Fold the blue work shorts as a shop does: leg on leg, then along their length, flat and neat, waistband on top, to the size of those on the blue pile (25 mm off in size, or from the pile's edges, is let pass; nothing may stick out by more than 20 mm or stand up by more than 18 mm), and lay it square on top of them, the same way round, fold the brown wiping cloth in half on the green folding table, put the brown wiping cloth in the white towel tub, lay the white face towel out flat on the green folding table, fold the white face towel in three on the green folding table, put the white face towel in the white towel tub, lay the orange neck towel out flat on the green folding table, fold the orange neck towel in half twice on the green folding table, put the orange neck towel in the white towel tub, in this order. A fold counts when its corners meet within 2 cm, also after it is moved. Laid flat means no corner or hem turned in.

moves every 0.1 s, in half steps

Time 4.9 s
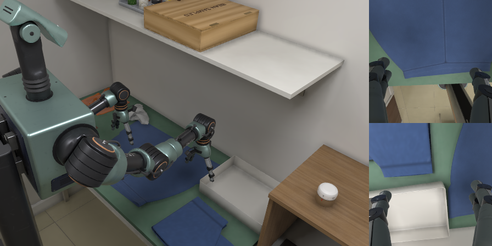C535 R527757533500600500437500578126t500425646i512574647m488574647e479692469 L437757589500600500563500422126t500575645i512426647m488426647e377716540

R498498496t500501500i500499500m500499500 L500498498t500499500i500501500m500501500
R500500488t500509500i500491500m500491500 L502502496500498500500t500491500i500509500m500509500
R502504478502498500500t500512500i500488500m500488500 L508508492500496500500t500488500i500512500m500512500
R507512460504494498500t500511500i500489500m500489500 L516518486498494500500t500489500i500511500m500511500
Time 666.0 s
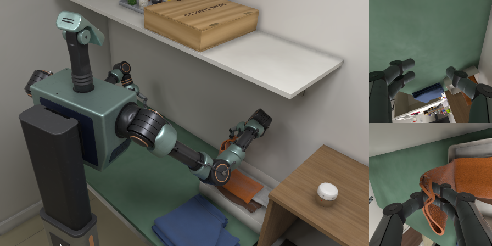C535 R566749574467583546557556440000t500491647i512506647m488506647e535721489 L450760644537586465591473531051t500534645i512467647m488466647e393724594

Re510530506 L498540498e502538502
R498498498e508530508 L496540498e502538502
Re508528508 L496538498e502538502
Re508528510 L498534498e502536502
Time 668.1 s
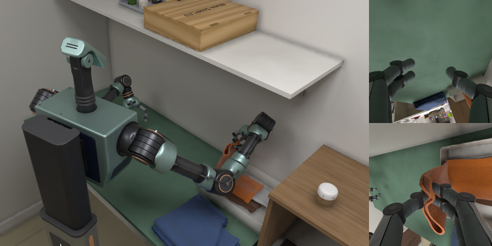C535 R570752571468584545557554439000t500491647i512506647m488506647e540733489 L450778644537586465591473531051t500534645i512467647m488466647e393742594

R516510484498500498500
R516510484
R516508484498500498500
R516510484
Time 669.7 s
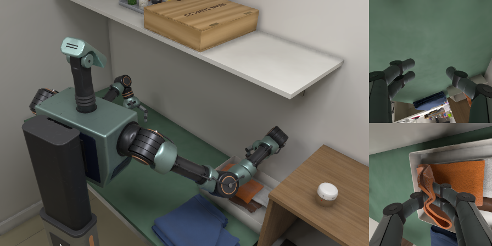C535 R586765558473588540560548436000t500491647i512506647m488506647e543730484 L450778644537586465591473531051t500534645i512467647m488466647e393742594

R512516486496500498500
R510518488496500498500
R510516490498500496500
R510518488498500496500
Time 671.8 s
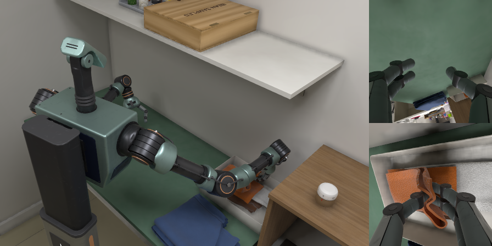C535 R595782551480593532564537432000t500491647i512506647m488506647e542731486 L450778644537586465591473531051t500534645i512467647m488466647e393742594

R504500494498500498500
R504502492
R502504494498500498500
R500506496498500498500
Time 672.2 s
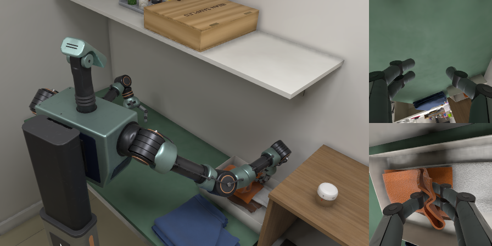C535 R596783550481593531564536432000t500491647i512506647m488506647e542731486 L450778644537586465591473531051t500534645i512467647m488466647e393742594

R500508498498500498500
R498510498498500498500
R498510498498500498500
R498512498498500496500
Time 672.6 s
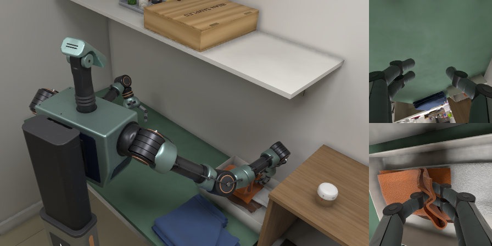C535 R597786550482594529565534431000t500491646i512506647m488506647e541732487 L450778644537586465591473531051t500534645i512467647m488466647e393742594

R498512498
R496514498498500498500
R496512500
R498512500498500498500
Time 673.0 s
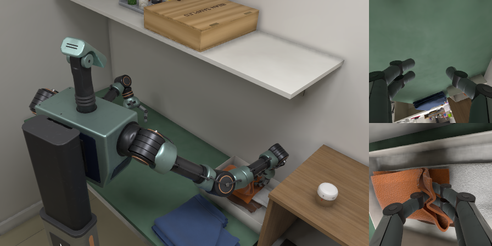C535 R597790550484594528565532431000t500491646i512506647m488506647e540733488 L450778644537586465591473531051t500534645i512467647m488466647e393742594

R498508500
R496504498
R496500498
hold
hold
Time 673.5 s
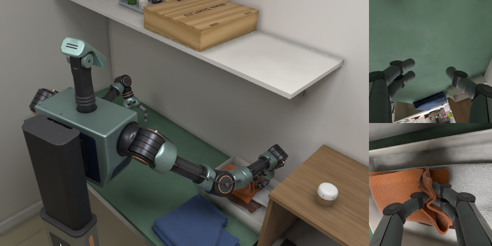C535 R597791550484595528565531431000t500491646i512506647m488506647e540733488 L450778644537586465591473531051t500534645i512467647m488466647e393742594

R498498498498502498500
R496498498
R494500498498500498500
R494500496496500496500
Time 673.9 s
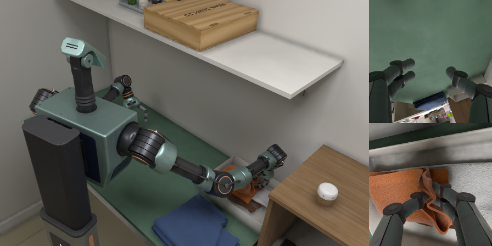C535 R596792550486595526565529430000t500491646i512506647m488506647e540734488 L450778644537586465591473531051t500534645i512467647m488466647e393742594

hold
R496498496
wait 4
Ri500486493m500485493
Rt500512493i500493495m500493495
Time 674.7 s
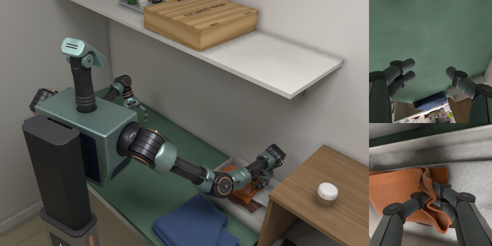C535 R596792549486596525565528430000t500491646i512506647m488506647e539734487 L450778644537586465591473531051t500534645i512467647m488466647e393742594

Rt500495498i500508499m500508499
Rt500484499i500518499m500518499
Rt500481500i500519500m500519500
Ri500515500m500515500
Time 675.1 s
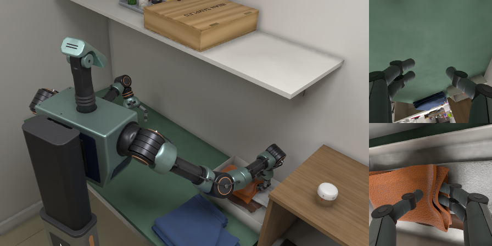C535 R596792549486596525565528430023t500479645i512519646m488519646e539734487 L450778644537586465591473531051t500534645i512467647m488466647e393742594

Rt500494500i500506500m500506500
Rt500499500
hold
R498498498
R500498496
R502496494
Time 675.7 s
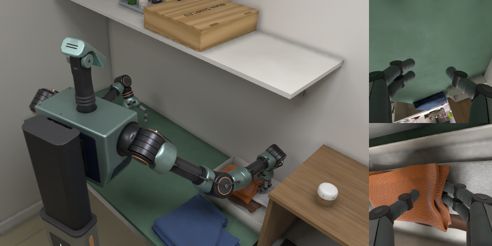C535 R596792549486596525565528430035t500473645i512526646m488526646e539734487 L450778644537586465591473531051t500534645i512467647m488466647e393742594

R502496494
R502496494
R502496494
R502498494
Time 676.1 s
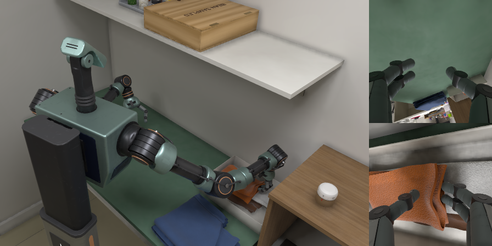C535 R598792548486596525565528430035t500473645i512526646m488526646e540734487 L450778644537586465591473531051t500534645i512467647m488466647e393742594

R500498494
R500496496
R502496494
R502498494
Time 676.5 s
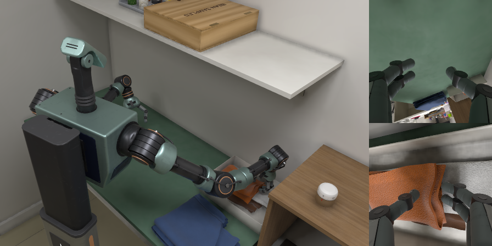C535 R598792547486596525565528430035t500473645i512526646m488526646e540733487 L450778644537586465591473531051t500534645i512467647m488466647e393742594

R500498496
hold
R498496498
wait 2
R498494498498500498500
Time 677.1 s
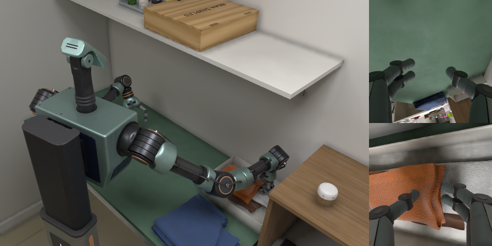C535 R599791546487596525565528430035t500473645i512526646m488526646e540733487 L450778644537586465591473531051t500534645i512467647m488466647e393742594

R500488498498500494500
R502482498496500492500
R504478498494500490500
R506482500494500488500
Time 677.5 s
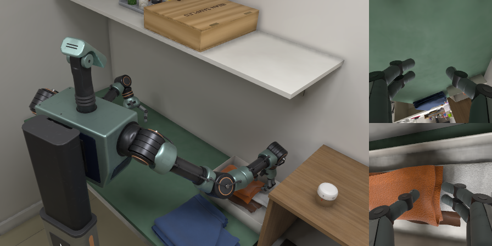C535 R600788546493597522567521429035t500473645i512526646m488526646e540733486 L450778644537586465591473531051t500534645i512467647m488466647e393742594

R506490500494502488500
R506494502492502488500
R508496502492500486500
R508498504492500486500
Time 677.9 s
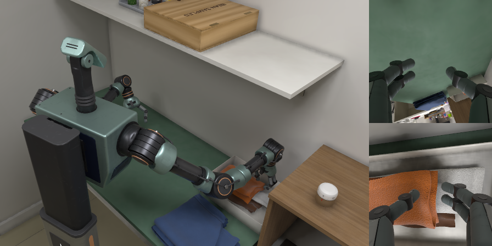C535 R603788547503599516568510427035t500473645i512526646m488526646e539735487 L450778644537586465591473531051t500534645i512467647m488466647e393742594

R508498504492500486500
R510498504492500486500
R510498504492500488500
R510498506492500488500
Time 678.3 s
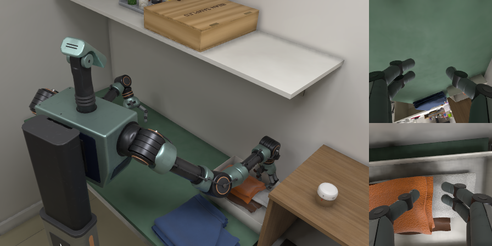C535 R605788548512599510568499427035t500473645i512526646m488525646e538736489 L450778644537586465591473531051t500534645i512467647m488466647e393742594

R512498506492500486500
R510498504494500488500
R508498504494500490500
R506498504494500492500
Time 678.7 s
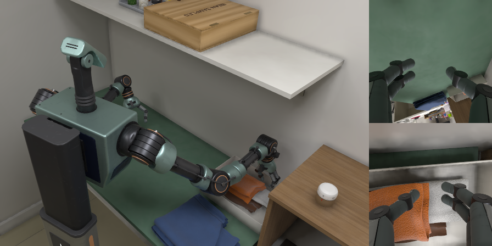C535 R608788549520598505568490427035t500473645i512526646m488525646e537737493 L450778644537586465591473531051t500534645i512467647m488466647e393742594

R504498504496500494500
hold
R498498498500500498500
hold
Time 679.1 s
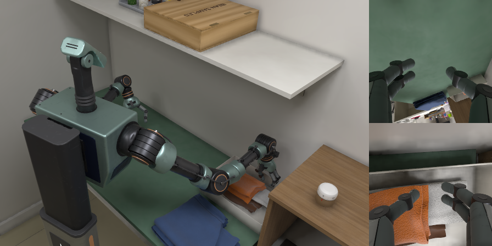C535 R609788549522597504568488428035t500473645i512526646m488525646e536737494 L450778644537586465591473531051t500534645i512467647m488466647e393742594

hold
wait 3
R500496500
hold
hold
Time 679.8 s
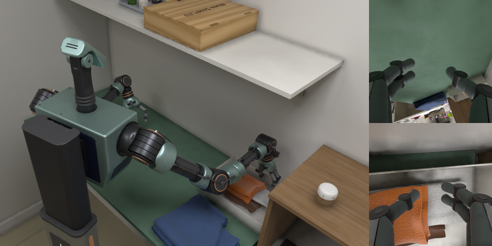C535 R609788549522597504568488428035t500473645i512526646m488525646e536737494 L450778644537586465591473531051t500534645i512467647m488466647e393742594

hold
R498500498
R500502498502500498500
R502504498
R502504496502500498500
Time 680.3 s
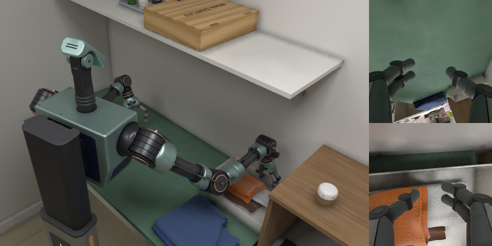C535 R610789549523597505568488427035t500473645i512526646m488525646e536737494 L450778644537586465591473531051t500534645i512467647m488466647e393742594

R502504498504500496500
R502508498504500496500
R502508498502500496500
R502508498502500496500
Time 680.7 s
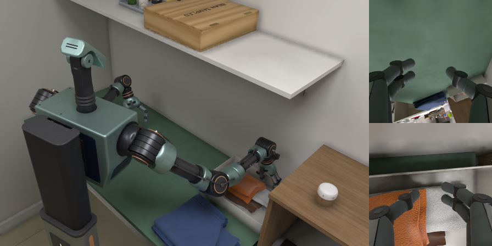C535 R611791549526596507567487427035t500473645i512526646m488525646e536738493 L450778644537586465591473531051t500534645i512467647m488466647e393742594

R500510498
R500510498
R500508498
R500508498
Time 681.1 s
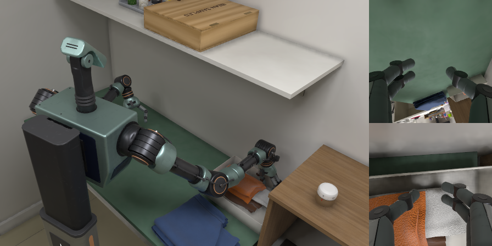C535 R611794549526596508567487427035t500473645i512526646m488525646e535738493 L450778644537586465591473531051t500534645i512467647m488466647e393742594

R498508498
R498506498
R498504498
R498502498
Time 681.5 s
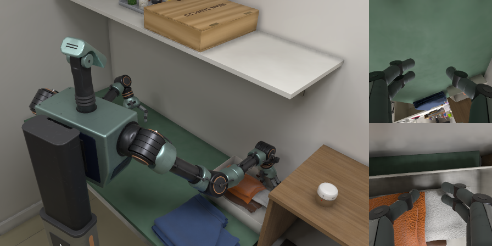C535 R612796549526596508567487427035t500473645i512526646m488525646e535738493 L450778644537586465591473531051t500534645i512467647m488466647e393742594

hold
hold
hold
hold
R498498500
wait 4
Rt500501500
hold
hold
hold
R498494498
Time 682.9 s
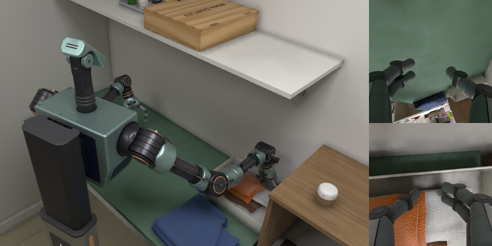C535 R612796549526596508567487427034t500474645i512526646m488525646e535738493 L450778644537586465591473531051t500534645i512467647m488466647e393742594

R498492498
R498488498
R496484498
R496482498
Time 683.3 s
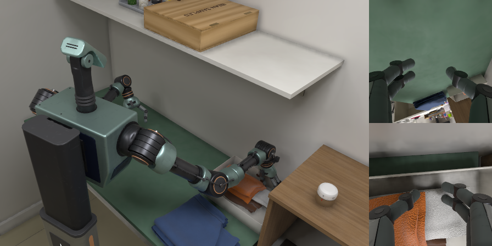C535 R611794549526596508567487427034t500474645i512526646m488525646e535738493 L450778644537586465591473531051t500534645i512467647m488466647e393742594

R498482498500500502500
R496482498t500499500
R492482498498500502500
R490484496498500502500
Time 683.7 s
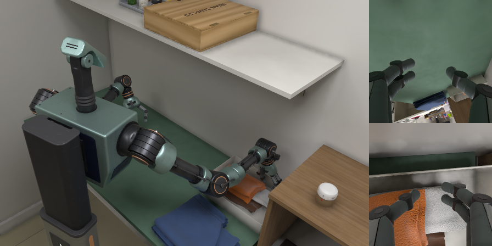C535 R611791549525597507567488427035t500474645i512526646m488525646e536738492 L450778644537586465591473531051t500534645i512467647m488466647e393742594

R490484496498500502500
R492488496498500502500
R494492498
R496494498
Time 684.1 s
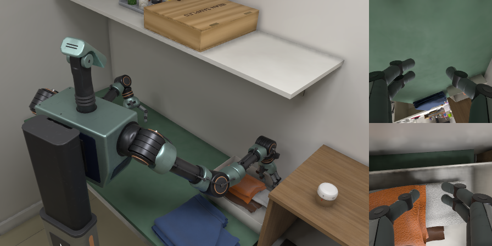C535 R610789548524597506568488427035t500473645i512526646m488525646e536737492 L450778644537586465591473531051t500534645i512467647m488466647e393742594

hold
hold
hold
R500498500500502498500
R500500500498506496500
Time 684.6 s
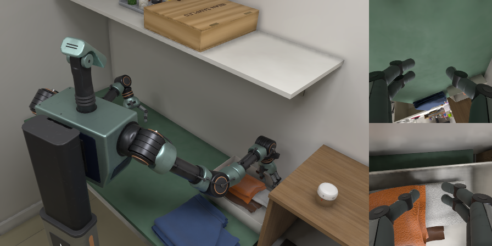C535 R610789548525597505567487427035t500473645i512526646m488525646e536738492 L450778644537586465591473531051t500534645i512467647m488466647e393742594

R500500500498506496500
R500500500500506496500
R500500500500508494500
R500500500498508494500
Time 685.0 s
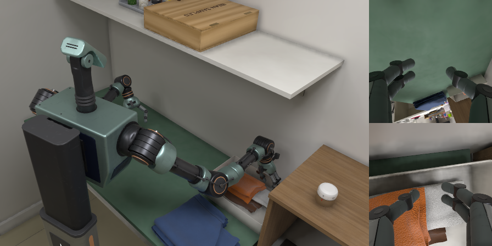C535 R610790548528596503563485424035t500473645i512526646m488525646e535738493 L450778644537586465591473531051t500534645i512467647m488466647e393742594

R500500500498508494500
R500500500498508494500
R500502500498508494500
R500502502500508494500
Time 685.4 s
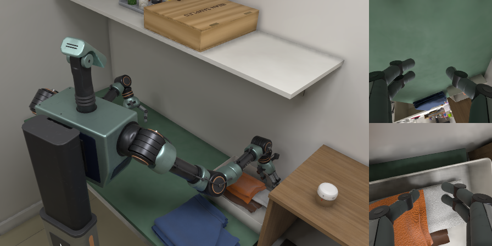C535 R611790549532595500556480420035t500473645i512526646m488525646e534739494 L450778644537586465591473531051t500534645i512467647m488466647e393742594

R500500502500508494500
R502500500498508494500
R502500500498508496500
hold
